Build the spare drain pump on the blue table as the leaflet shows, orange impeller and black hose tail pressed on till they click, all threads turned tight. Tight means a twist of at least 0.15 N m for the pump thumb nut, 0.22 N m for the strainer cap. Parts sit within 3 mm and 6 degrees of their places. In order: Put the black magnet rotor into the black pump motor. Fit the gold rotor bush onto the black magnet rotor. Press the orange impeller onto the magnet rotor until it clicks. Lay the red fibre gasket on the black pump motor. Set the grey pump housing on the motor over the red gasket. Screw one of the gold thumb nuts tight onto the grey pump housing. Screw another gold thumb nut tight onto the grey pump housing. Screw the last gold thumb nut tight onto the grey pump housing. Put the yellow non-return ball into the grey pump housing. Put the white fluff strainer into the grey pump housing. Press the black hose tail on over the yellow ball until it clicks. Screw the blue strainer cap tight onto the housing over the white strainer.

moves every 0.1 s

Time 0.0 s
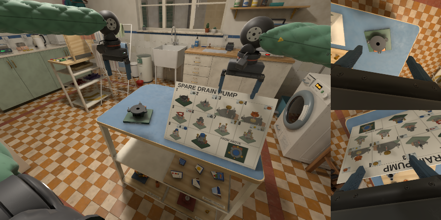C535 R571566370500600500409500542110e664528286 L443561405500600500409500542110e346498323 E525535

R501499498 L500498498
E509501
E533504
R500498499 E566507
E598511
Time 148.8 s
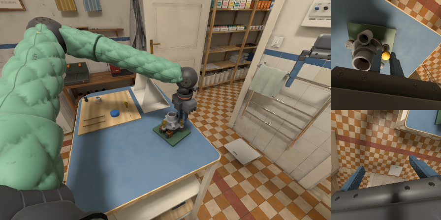C536 R601543330500600500423500563110e683522241 L520605373500600500561500421020e399514376 E526536

L500499498500532500510e511483498
L499499498500519500508e510485498
hold
L500499499500501500500
hold
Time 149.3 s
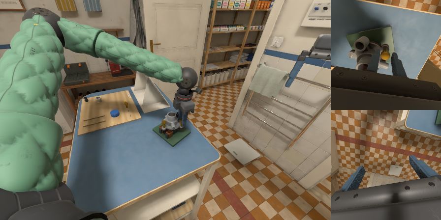C536 R601543330500600500423500563110e683522241 L520605373500600500534500406028e401509375 E526536

hold
hold
L499498499
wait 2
L500499499500485500500
L500499499500469500500
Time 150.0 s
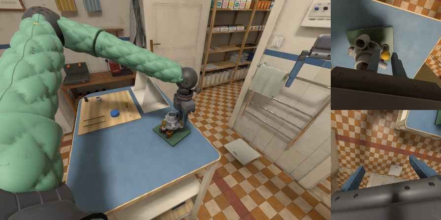C536 R601543330500600500423500563110e683522241 L520605373500600500548500412028e401508375 E526536

L499498499500458500500
L499498499500449500500e508492499
L500499499500446500500
L499499499500445500500e509491499
L499498500500446500500
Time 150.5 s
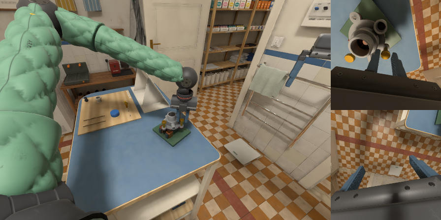C536 R601542330500600500423500563110e683522241 L520605373500600500598500481028e403501373 E526536

L499498499500445500500e510491499
L499499499500445500500
L500499499501446500500e512489499
L499499499500445501500
L499498499500445500500
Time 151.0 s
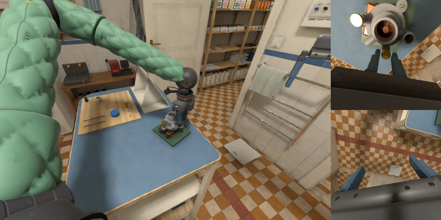C536 R601543330500600500423500563110e683522241 L520605373500600500557500582028e407494370 E526536

L499498500500445500500
L499499499500446500500e513488497
L500499499500446500500
L500499499500445500500
L499498500500445500500
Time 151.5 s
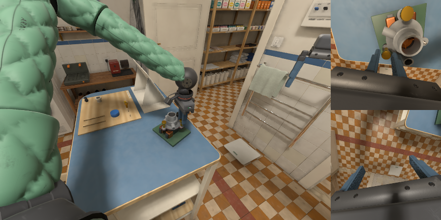C536 R601543330500600500423500563110e683522241 L520606373500600500468500595028e412484366 E526536

L499498499500443500500
L499498499500445500500e520483493
L499498499500446500500e516488495
L499499500500447500500e511497500
L499499500500446500500e506503503
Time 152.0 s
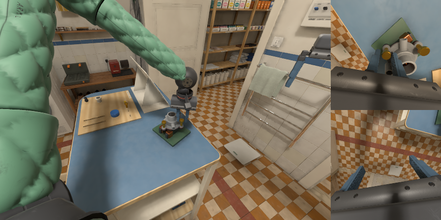C536 R601543330500600500423500563110e683522241 L520605373500600500402500519028e419474361 E526536

L498499500500445500500e504505505
L498499499500445500500e504505505
L499499499500446500500e503506506
L499499499500452500500e496516511
L499499499501463500484e488526516
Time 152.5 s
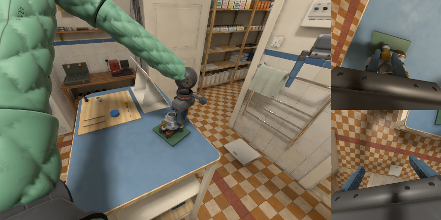C536 R601543330500600500423500563110e682522241 L520605373500600500436500423028e417476362 E526536

L499499499500477500500e491522513
hold
hold
hold
hold
hold
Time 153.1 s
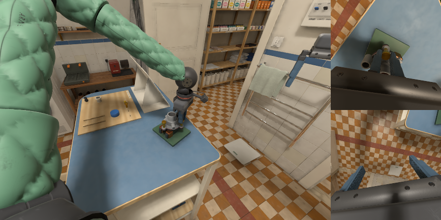C536 R601542330500600500423500563110e683522241 L520605373500600499447500415020e414481364 E526536

L499498499501510500500e493522513
L499498499501523500500e487531517
L499498500500537499500
L500499499499548499500e494524512
L500499500500553500500
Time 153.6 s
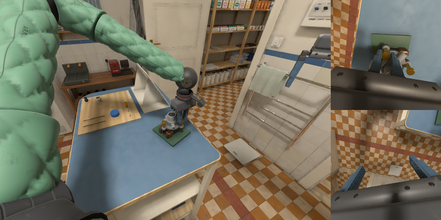C536 R601543330500600500423500563110e683522241 L520605373500600500411500454020e408491369 E526536

L500499500500554500500
L500499500500553500500e496521510
L500499500500551500500e500513507
L500499500500553500500
L500499500500554500500
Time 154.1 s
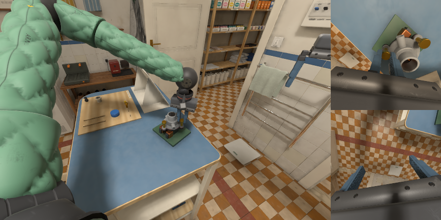C536 R601543330500600500423500563110e683522241 L520605373500600500413500549020e405497371 E526536

L500499499500556500500
L501499499500556500500e499517508
L501499499499554500500
L501499499499555500500e499517508
L501499499500555499500
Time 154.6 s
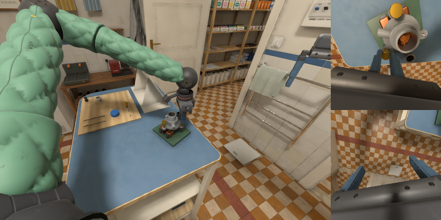C536 R601542330500600500423500563110e683522241 L520605373499600500498500600020e403504374 E526536

L501499499500556499500e499515506
L501499499500555499500
L501499498499556499500e500515506
L501499498499555500500
L501499498500555500500e501514506
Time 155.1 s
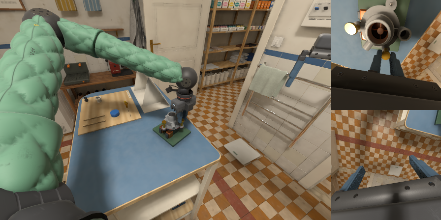C536 R601542330500600500423500563110e683522241 L520605373500600500586500552020e401509375 E526536

L501499498500555500500
L501499498499555500500e501514506
L501499498499556500500
L500499498499555500500e502512505
L500499498500553499500
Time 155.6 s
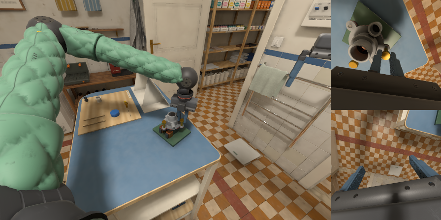C536 R601542330500600500423500563110e683522241 L520605373500600500592500461020e399515376 E526536

L500499498500553499500e504502502
L500499498499544500500e508490500
L500499498499532500510e511482498
L500499498500518500507e510485498
L500499498500507500500
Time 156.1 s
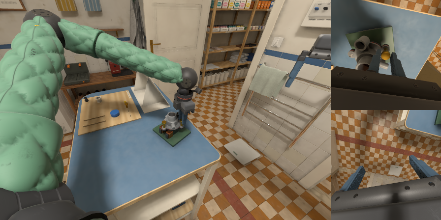C536 R601543330500600500423500563110e683522241 L520606373500600500535500406030e401509375 E526536

hold
L499498500
hold
hold
hold
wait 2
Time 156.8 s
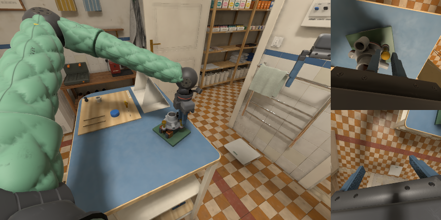C536 R601542330500600500423500563110e683522241 L520605373500600500534500406027e401508375 E526536

L499499499500481500500
L499499499500461500500
L499498499500451500500e508493500
L500498499500448500500
L500499499500445500500
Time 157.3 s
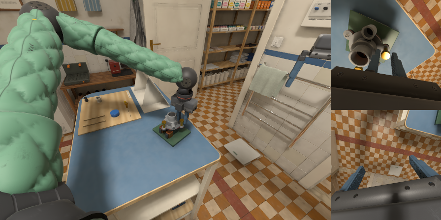C536 R601543330500600500423500563110e683522241 L520605373500600500586500449027e402504374 E526536

L499499499500445500500e509491499
L499498499501446500500
L499498499501444500500e510489498
L499499499500446500500
L500499499500445500500e511490499
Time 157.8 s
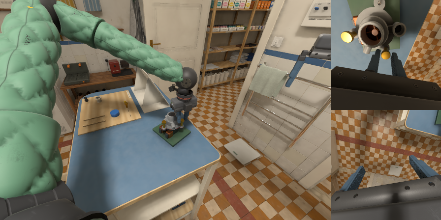C536 R601542330500600500423500563110e683522241 L520605373500600500587500549027e405496371 E526536

L500498500500446500500
L499498500500445500500
L499499499500445500500
L499499499500445500500e514487497
L499498499500444500500
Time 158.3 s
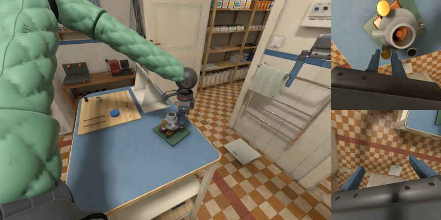C536 R601543330500600500423500563110e683522241 L520606373500600500502500600027e410488368 E526536

L499498499500444500500
L499499499500444500500
L499499499500444500500
L499498499500444500500e519484493
L499498499500445500500e514491497
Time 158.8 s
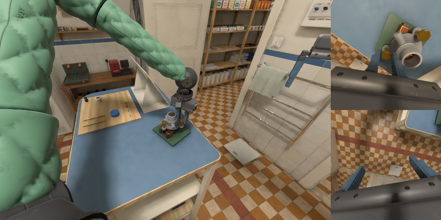C536 R601543330500600500423500563110e683522241 L520606373500600500418500558027e418476362 E526536

L499498500501446500500e508499501
L499499500501445500500e505503504
L499500499500446499500e504505505
L499499499500445499500e503505505
L498499499500446500500e502507506
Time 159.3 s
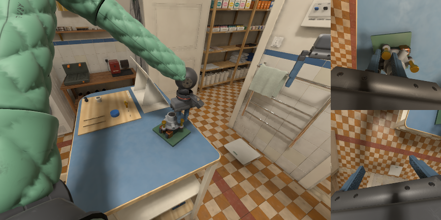C536 R601543330500600500423500563110e683522241 L520605373500600500409500458027e419474361 E526536

L499499499500450500500e493520513
L499499499500457500485e484532519
L498499500500475500500e489525514
L498499500500491500500
hold
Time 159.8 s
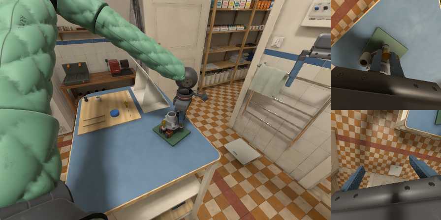C536 R601542330500600500423500563110e683522241 L520605373500600500460500408020e413482365 E526536

hold
hold
L499499500500500500490
hold
hold
L499499499500509500500e493521512
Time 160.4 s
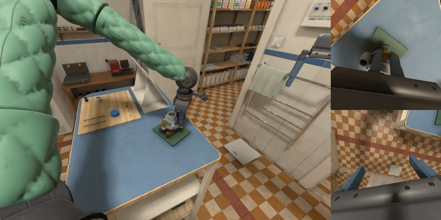C536 R601542330500600500423500563110e683522241 L520605373500600500460500408020e413482365 E526536

L499499500500520500500e488530516
L499499500500536499500
L499499500500549499500e494522511
L499499500500554500500
L499499500500555500500e496521510
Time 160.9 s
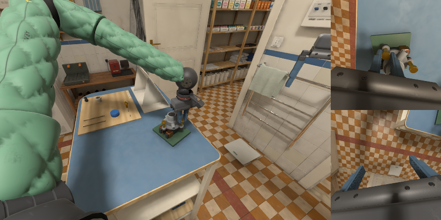C536 R601543330500600500423500563110e683522241 L520605373500600500406500465020e407494370 E526536

L500499500500553500500e500513507
L500499500500553500500
L500499500500553500500
L500499500500554500500
L500499500500555500500e499517508
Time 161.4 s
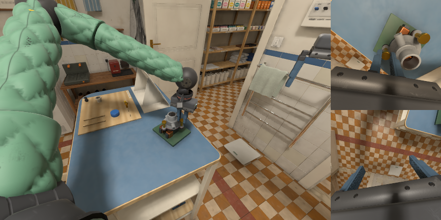C536 R601542330500600500423500563110e683522241 L520605373500600500415500552020e404499372 E526536

L501499500500555500500
L501499500500555500500
L501499499500555499500e500514506
L501499499500555499500e498518507
L501499499500555499500
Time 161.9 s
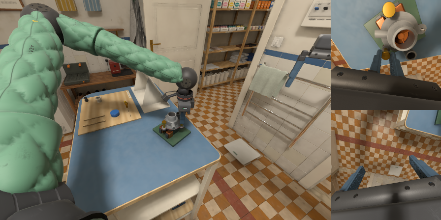C536 R601543330500600500423500563110e683522241 L519605373500600500502500600020e401506374 E526536

L501499499499555500500e501514506
L501499499500556500500
L501499498500557499500e501513505
L501499498500555499500
L501499498500545500500e506500503
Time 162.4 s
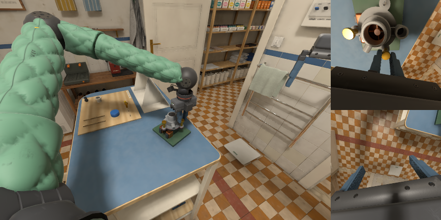C536 R601542330500600500423500563110e683522241 L520605373500600500591500542020e400511375 E526536

L501499498500531500500e511486499
L501499498500528500500e510488499
L500499498500532500500e508492499
L500499499500535500500e510489498
L500499499500535500500
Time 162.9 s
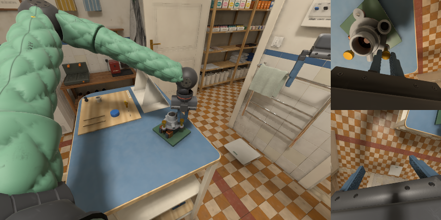C536 R601542330500600500423500563110e683522241 L520605373500600500599500485020e402503373 E526536

L500499499500535500500
L500499499500535500500
L500499499500535500500
L500499499500535500500
L500499499500535500500e506498502
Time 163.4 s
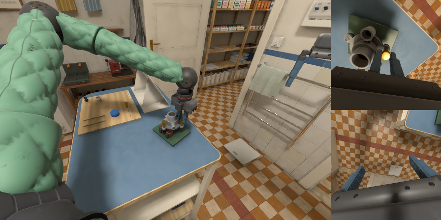C536 R601542330500600500423500563110e683522241 L520605373500600500570500429020e402505374 E526536

L500499499500534500500e508494501
L500499498500524500500
hold
hold
L500499499500501500510
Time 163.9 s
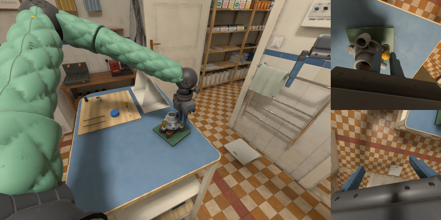C536 R601543330500600500423500563110e683522241 L520606373500600500548500412020e403503373 E526536

L500499499500501500508
hold
L499498499
hold
L499492499
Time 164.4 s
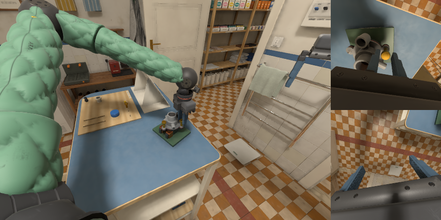C536 R601543330500600500423500563110e683522241 L520605373500600500547500412028e403503373 E526536

L499485499
L495477499500498500500
L489471498500496500500
L473475498500491500500
L455484499500484500500
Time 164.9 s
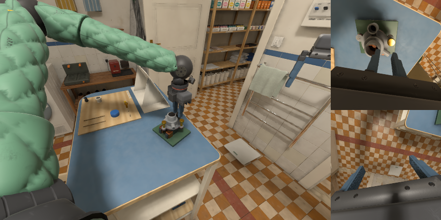C536 R601543330500600500423500563110e682522241 L514594373500600500553500415028e394500368 E526536

L442493503500475500500e444517478
L438499506500467500506e441524475
L438503510500460500500e444527473
L440505515500457501500e448530473
L440506520499454501500e451534472
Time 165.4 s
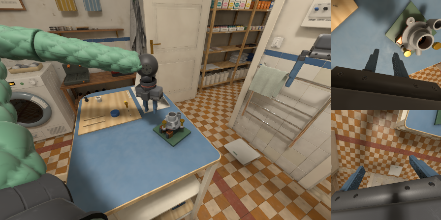C536 R601542330500600500423500563110e683522241 L482594377501600500593499464034e361513352 E526536

L442506526500453501500e457536473
L447505531500454501500e467533477
L451505537500455501500e476528482
L454505543500454501500e485521488
L459505547501454501500e492513494
